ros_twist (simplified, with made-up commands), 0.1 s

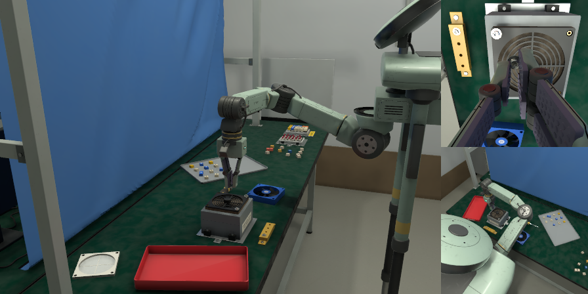R 642 301 189, 1 0 -100, 100 -2 1, 7. Base. Camera 257 1463 712, 32 -89 -31, -94 -33 -2

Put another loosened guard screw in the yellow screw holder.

twist: {linear: {x: -0.215, y: -0.036, z: -0.131}, angular: {x: 0.00, y: 0.00, z: 0.00}}
gripper: {position: 0.006}
cmd_vel: {linear: {x: 0.000, y: 0.000}, angular: {z: 0.00}}
